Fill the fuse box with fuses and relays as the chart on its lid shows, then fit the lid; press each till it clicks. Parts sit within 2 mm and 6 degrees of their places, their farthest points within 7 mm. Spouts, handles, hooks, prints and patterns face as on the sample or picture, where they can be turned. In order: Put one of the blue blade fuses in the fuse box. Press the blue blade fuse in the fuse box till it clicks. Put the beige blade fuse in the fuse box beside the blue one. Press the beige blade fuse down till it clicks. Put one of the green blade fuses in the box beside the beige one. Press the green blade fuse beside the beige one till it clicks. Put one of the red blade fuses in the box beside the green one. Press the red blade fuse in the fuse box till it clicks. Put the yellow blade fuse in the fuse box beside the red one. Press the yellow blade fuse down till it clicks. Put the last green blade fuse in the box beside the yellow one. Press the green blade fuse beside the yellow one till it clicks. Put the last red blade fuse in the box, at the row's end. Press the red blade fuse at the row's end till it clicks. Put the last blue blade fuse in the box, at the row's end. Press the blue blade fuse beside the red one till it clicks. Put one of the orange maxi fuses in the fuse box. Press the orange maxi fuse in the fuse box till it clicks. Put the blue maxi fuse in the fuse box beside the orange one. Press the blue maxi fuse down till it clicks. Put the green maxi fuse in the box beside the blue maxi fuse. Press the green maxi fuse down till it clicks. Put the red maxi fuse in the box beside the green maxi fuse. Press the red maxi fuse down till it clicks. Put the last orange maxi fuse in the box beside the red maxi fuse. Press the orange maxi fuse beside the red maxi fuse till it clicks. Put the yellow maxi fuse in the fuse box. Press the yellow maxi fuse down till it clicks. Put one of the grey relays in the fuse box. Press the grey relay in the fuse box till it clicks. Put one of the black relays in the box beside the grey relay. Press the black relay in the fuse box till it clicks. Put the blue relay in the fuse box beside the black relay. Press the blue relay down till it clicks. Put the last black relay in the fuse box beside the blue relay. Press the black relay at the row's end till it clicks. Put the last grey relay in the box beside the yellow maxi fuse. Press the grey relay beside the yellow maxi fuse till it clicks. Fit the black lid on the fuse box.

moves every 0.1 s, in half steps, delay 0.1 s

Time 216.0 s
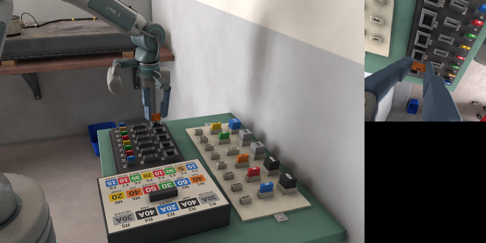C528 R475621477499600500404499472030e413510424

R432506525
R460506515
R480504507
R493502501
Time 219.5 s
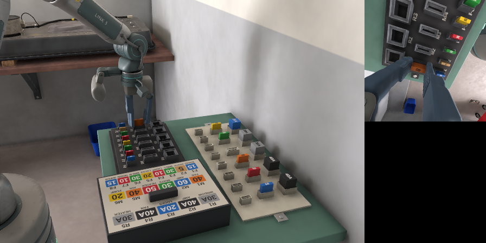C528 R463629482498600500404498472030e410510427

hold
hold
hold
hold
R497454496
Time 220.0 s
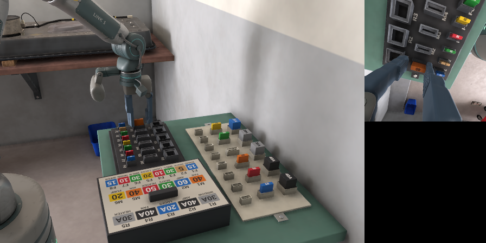C528 R463629482499600500404499472039e409510427

R499420497
R515430501
R535476507
R532520508
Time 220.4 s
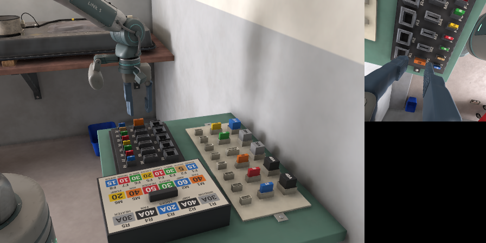C528 R464618482500600500404500472039e405508424

R514540503
R499538497
R497528496
R497524496
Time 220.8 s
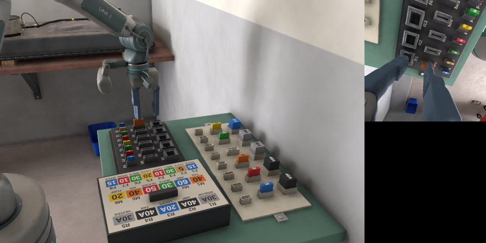C528 R469624483499600499404499472039e410510427

R497532496
R497534496
R497534496499500502500
hold
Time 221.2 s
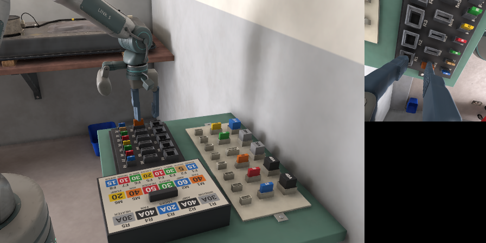C528 R468625483500600500404500472039e411510428

hold
R499506497
R500482496
R509472487
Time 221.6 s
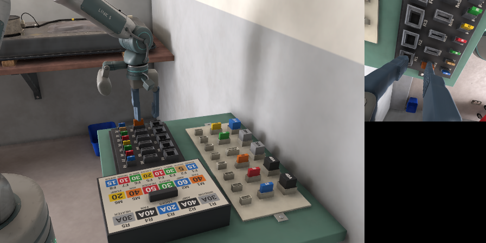C528 R468625483499600500404499472039e411511428

R520470472
R543480450
R563486434
R575490424
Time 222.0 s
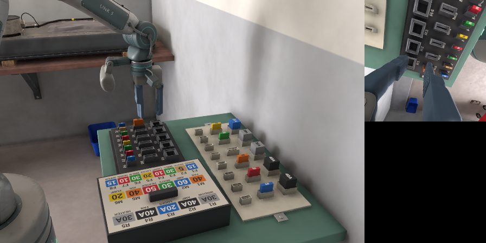C528 R473620478499600500404499472039e411510424

R578494422
R578496419
R578498419499500497500
R577498421
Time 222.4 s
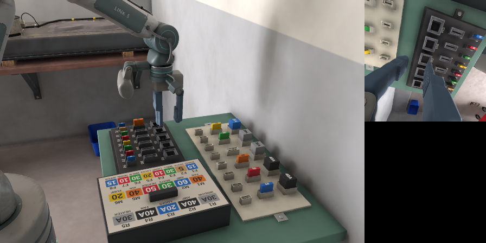C528 R489619463499600500404499472039e417511420

R578500422
R579502420
R579502420
R578502419499500497500
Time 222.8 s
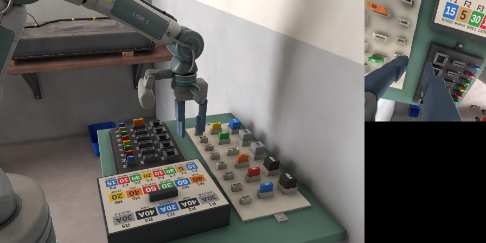C528 R506620447499600500404499472039e426514416

R577504421
R578504422
R578506422
R578506422
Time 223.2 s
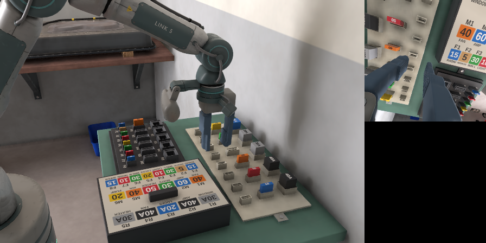C528 R522621431500600501404500472039e436519411

R577508421501500498500
R578510422
R575512424499500497500
R564512437
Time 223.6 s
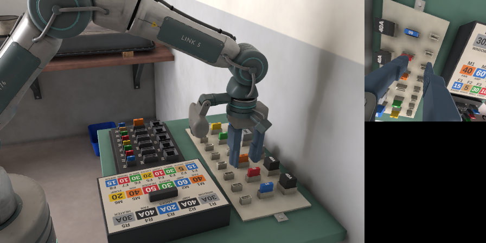C528 R538623415500600501404500472039e448528405

R547512450
R528510470
R512506486
R504502497
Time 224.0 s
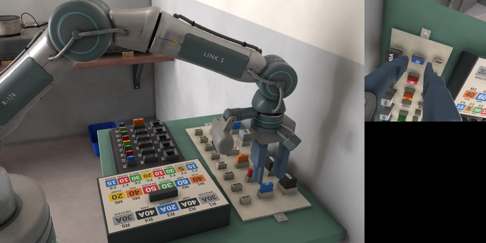C528 R549626404500600501404501472039e457536401

R500498500
hold
hold
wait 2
R496496503
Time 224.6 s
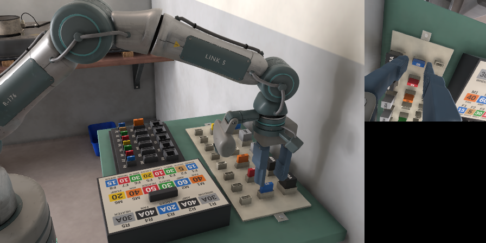C528 R550626404501600500404501472039e457536401

hold
hold
hold
R497512501
R499526502
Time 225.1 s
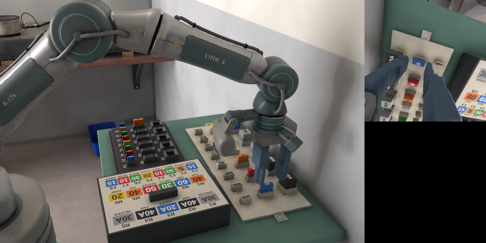C528 R549626404501600500404501472039e457536401

R501534503
R501526503
R499514502
hold
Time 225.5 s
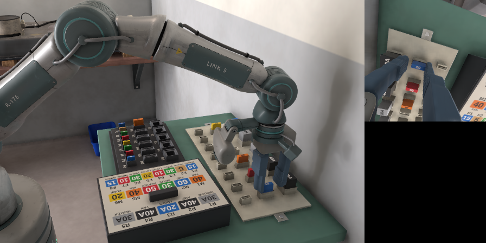C528 R550632405501600500404501472039e459538401

R498498499500500500500
R498498499502500501461
hold
hold
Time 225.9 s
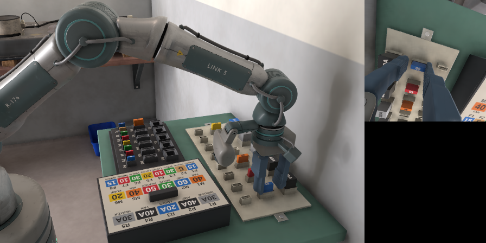C528 R550633405501600501404501472039e459538401

hold
hold
hold
R497472501
R496448503
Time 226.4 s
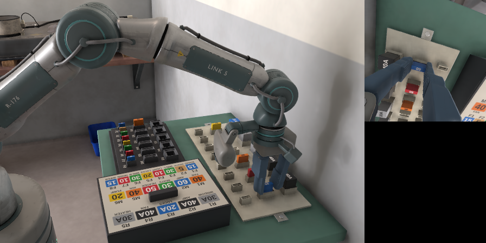C528 R550633405500600501404501472030e459539401

R485444510
R469462524
R444472545
R424476561
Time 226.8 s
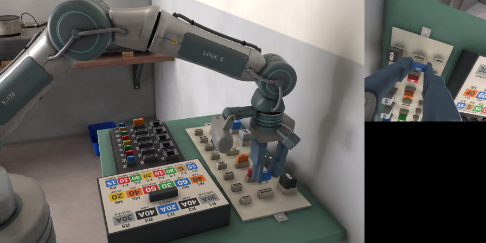C528 R547624407501600501404501472030e455534402

R412478571
R407484575499500502500
R407488575
R406490574501500503500
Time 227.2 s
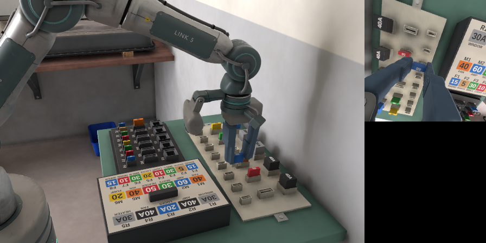C528 R531620420501600501404501472030e442522407

R406490574
R406492574
R407494575
R407494575
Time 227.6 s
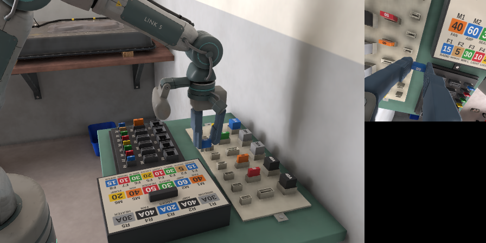C528 R512619435500600500404501472030e428514412

R408496573
R407498572
R408500573
R407500575
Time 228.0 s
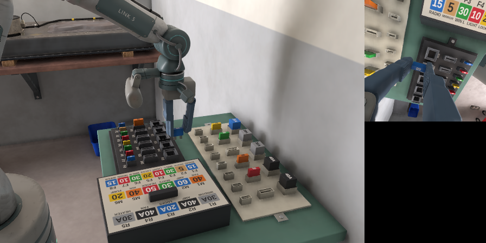C528 R493619450500600500404500472030e417510415

R407504575
R409506572
R421510562503500504500
R438512548
